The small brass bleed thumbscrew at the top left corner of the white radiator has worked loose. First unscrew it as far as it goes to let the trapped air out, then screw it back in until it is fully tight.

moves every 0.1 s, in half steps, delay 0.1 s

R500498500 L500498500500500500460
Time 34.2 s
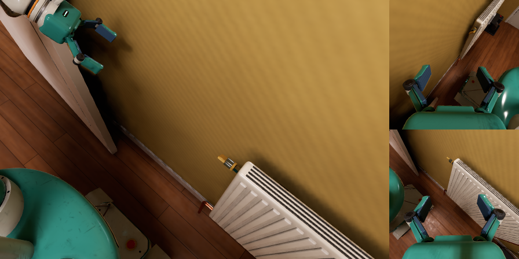C562 R534606224510560579597478505096e471539208 L461611357575564486489492401096e370544319

L508506497502502496460
L517520492504506492460
L532538486506514485500
L547554480511518477500
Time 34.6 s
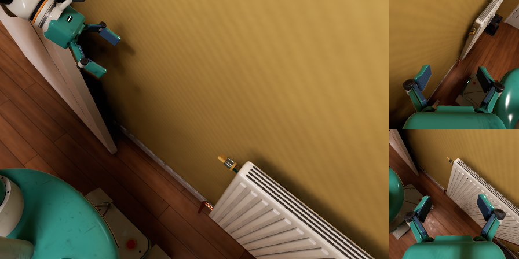C562 R534606224510560579597478505096e471539208 L463614356577562485485494401096e371544321

L554562479511520472500
L556562478511520472500
L557562475511522472500
L558562474513522473460
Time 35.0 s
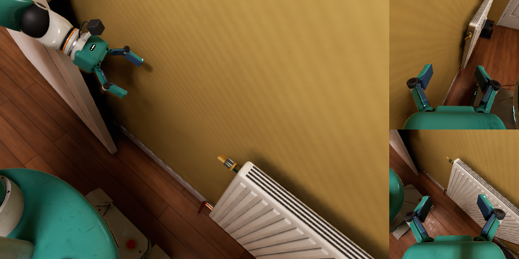C562 R534606224510560579597478505096e471539208 L475628351585548476470506405084e381550332

L558560474513520473460
L558558474511520472470
L559556471511522472500
L560554470511522472500
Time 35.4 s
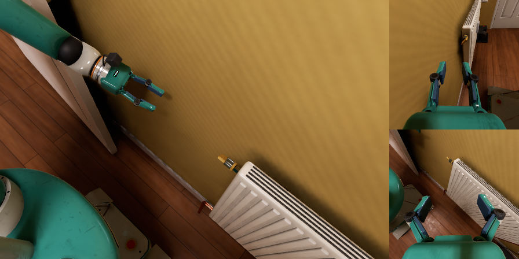C562 R534606224510560579597478505096e471539208 L487641345588533466458521412034e396562346

L563552468511522472500
L565550467511520472500
L567546463511520472500
L567540460513522473500
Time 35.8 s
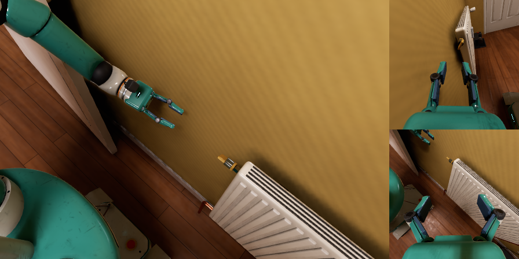C562 R534606224510560579597478505096e471539208 L501653339587519454451538422034e412579353

L568534457513522473500
L568528454511520472500
L565520457511518474500
L557512460511516477500
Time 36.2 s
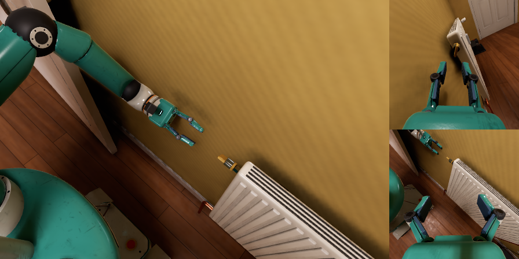C562 R534606224510560579597478505096e471539208 L516660330581506442448554434034e427595353

L545504467507514482500
L534500475506510488500
L519498486504506492500
L507498492
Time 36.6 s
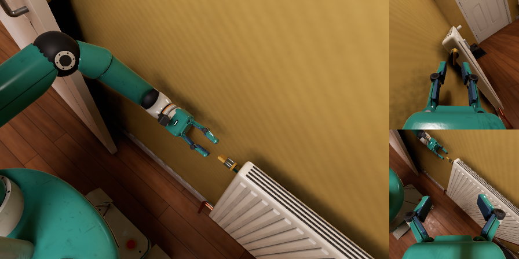C562 R534606224510560579597478505096e471539208 L525662323576501435449564442034e437605349

hold
hold
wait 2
L500496500
L500494500
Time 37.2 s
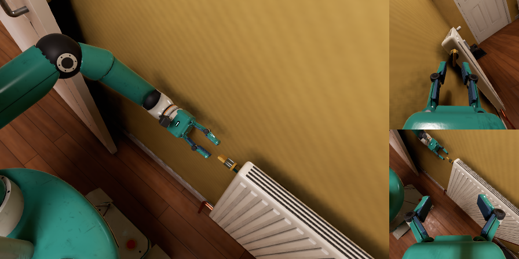C562 R534606224510560579597478505096e471539208 L525662323575500434450564442034e438606348

hold
hold
L500498497500500500493
L509498486500498500500
L520496473500498500486
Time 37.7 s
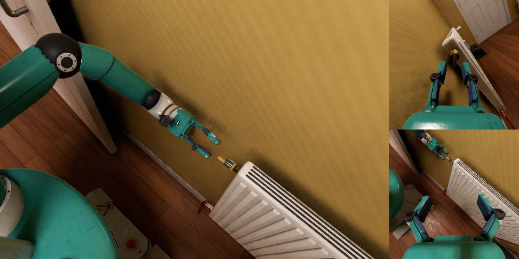C562 R534606224510560579597478505096e471539208 L525661323575500434450564442034e438605348

L525496469
L524496475502500499490
L520498483
L513498488
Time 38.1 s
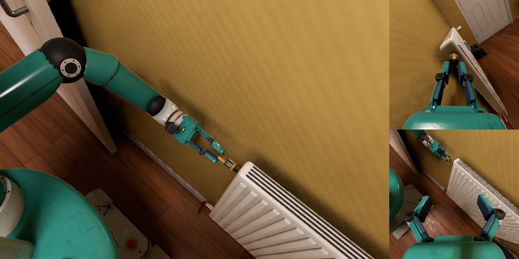C562 R534606224510560579597478505096e471539208 L530661317576500435450564442016e441605344

L508498494
hold
hold
L499498498500500500485
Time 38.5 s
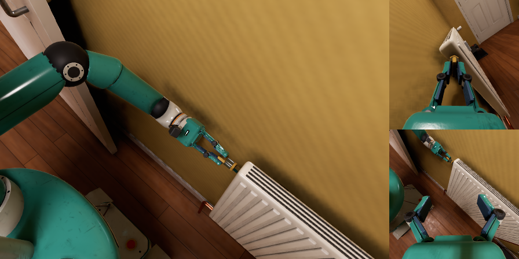C562 R534606224510560579597478505096e471539208 L532661316576500435450565442015e443606343

hold
hold
hold
hold
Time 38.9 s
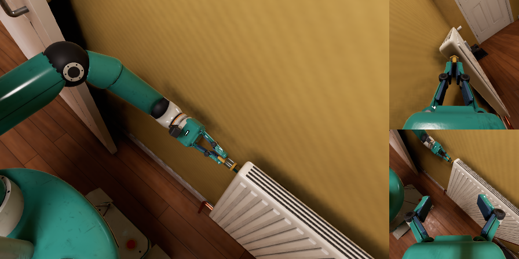C562 R534606224510560579597478505096e471539208 L532661316576500435450565442008e443606343

hold
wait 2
L497498500492500506500
L497498500485500514500
L498498501474500522500
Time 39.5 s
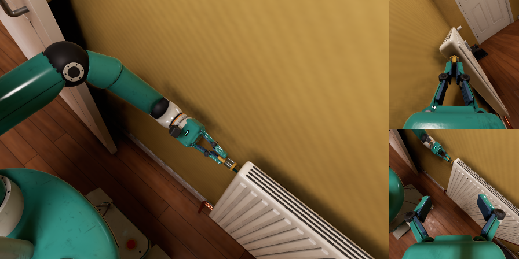C562 R534606224510560579597478505096e471539208 L532661316576500435450564441008e443606343

L498498501470500527500
L500498500466500528500
L500498500466500528500
L499498498466500528500
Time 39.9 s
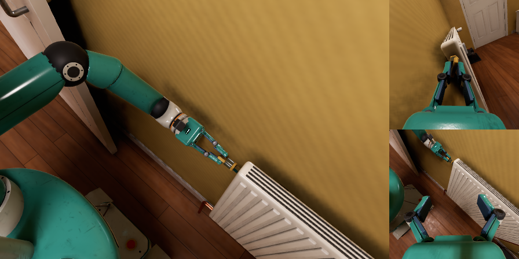C562 R534606224510560579597478505096e471539208 L532661316576500435440540430013e443606343

L499498498466500528500
L499498498465500526500
L499498498463502525500
L500498500461502521500
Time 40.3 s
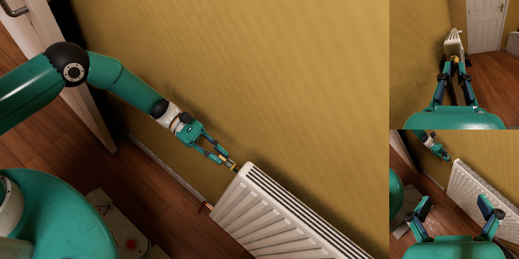C562 R534606224510560579597478505096e471539208 L532661316576499435436516425014e443606343

L499498498459500518500
L499498498458498517500
L499496498458498514500
L499498498458496514500
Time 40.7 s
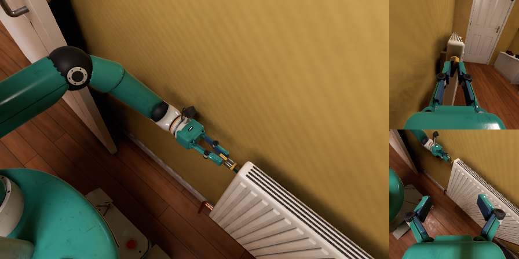C562 R534606225510560579597478505096e471539208 L532661316577492436436488424016e443610343

L499498498457494512500
L499498498455494513500
L499498498458492514500
L499498498459490515500
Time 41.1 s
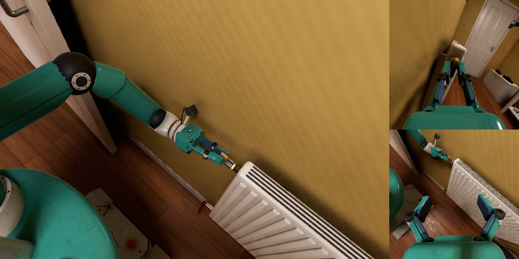C562 R534606224510560579597478505096e471539208 L532661316579482442440462430015e444614343

L499498498459492515500
L499498498459492515500
L499498498460490517500
L499498498468492517500
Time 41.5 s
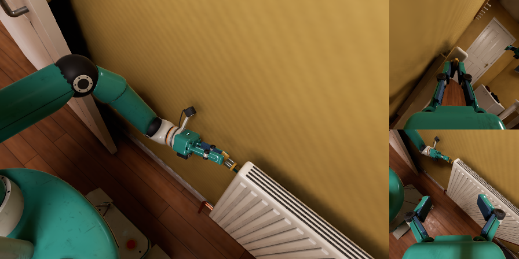C562 R534606224510560579597478505096e471539208 L532661316585476453449439440015e445614342

L500498497475494513500
L500498497484496509500
hold
hold
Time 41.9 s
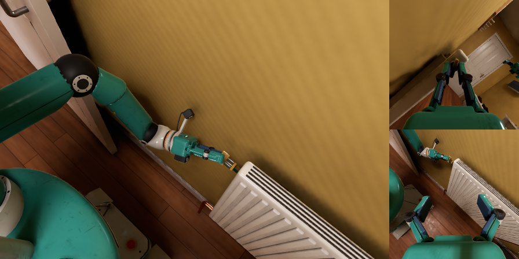C562 R534606225510560579597478505096e471539208 L532661316588476460456426449017e446612341

L502498499503500498500
L502498499512504493500
L502498499524506489500
L502498499530506487500
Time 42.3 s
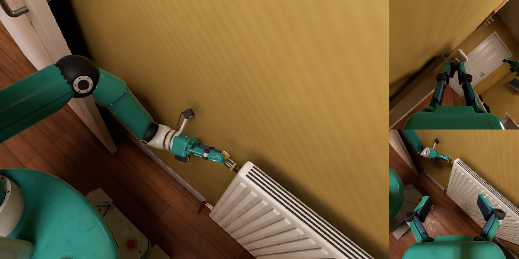C562 R534606224510560579597478505096e471539208 L532661316587474458453430446015e446614341

L500498500533508488500
L500496500534508489500
L500496500536506491500
L500496500537506490500
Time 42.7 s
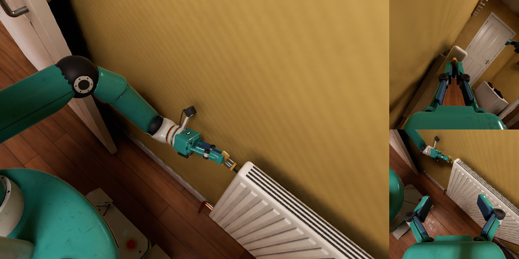C562 R534606224510560579597478505096e471539208 L532662316581477447443450434008e445615342

L500496500539506489500
L500496500540506487500
L500496500540504487500
L500498500542502486500
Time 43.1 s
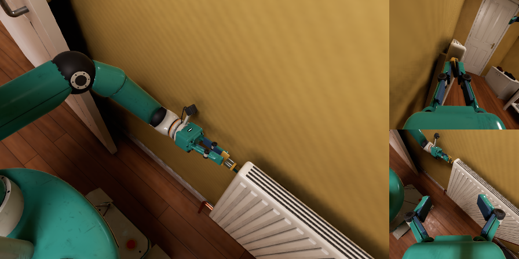C562 R534606224510560579597478505096e471539208 L532661316578486439437473427013e444612343

L500498500541502485500
L500498500541502482500
L500498500540502480500
L500498500539500479500
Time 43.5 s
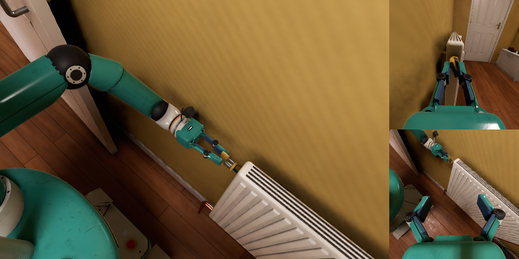C562 R534606224510560579597478505096e471539208 L532661316576495435435500424016e443608343

L500498500538500477500
L500498500537500475500
L500498500535500474500
L500498500534500475500
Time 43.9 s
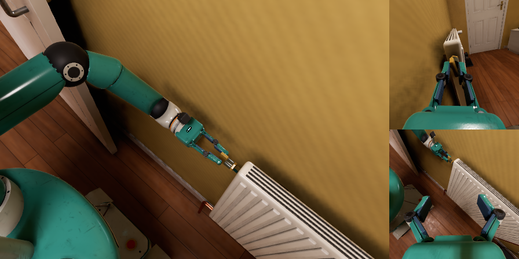C562 R534606224510560579597478505096e471539208 L532661316576499435438528427017e443606343

L500498500534500475500
L500498500535500474500
L500498500535500474500
L500498500535500474500
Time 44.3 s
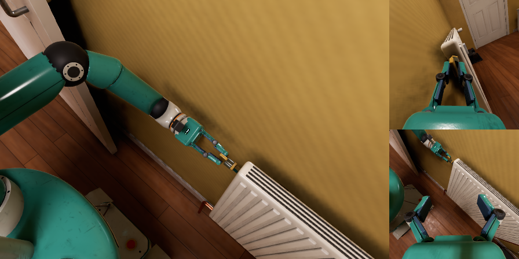C562 R534606224510560579597478505096e471539208 L532661316576499435445553435017e443606343

L500498500534500472500
L500498500534500472500
L500498500534500472500
L500498500534500472500
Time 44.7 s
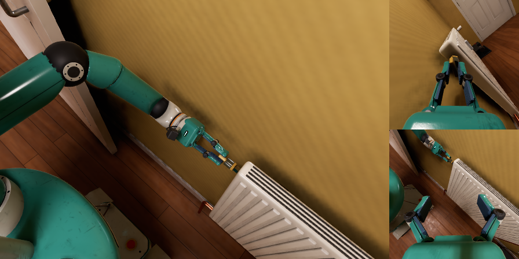C562 R534606224510560579597478505096e471539208 L532661316576499435457575449017e443606343

L500498500534500472500
L500498500533498473500
L500498500533498473500
L500498500534500472500
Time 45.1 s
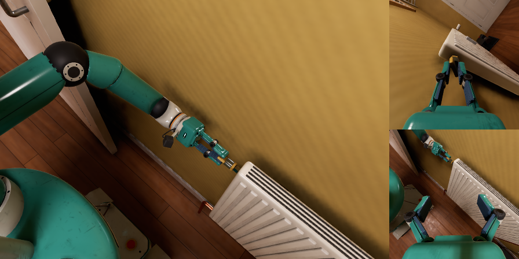C562 R534606224510560579597478505096e471539208 L532661316576499435472590467017e443606343

L500498500535500474500
L500498500534498472500
L502498499534498472500
L502498499534498472500
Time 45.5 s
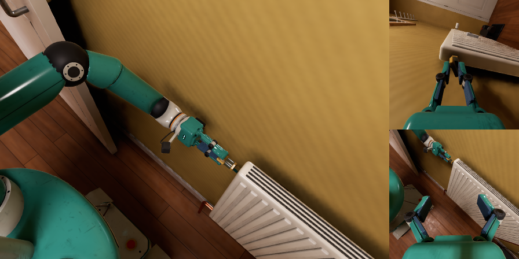C562 R534606224510560579597478505096e471539208 L532661316576499435490599487017e443606343

L502498499535500474500
L502498499533498473500
L502498499533498473500
L502498499533498473500
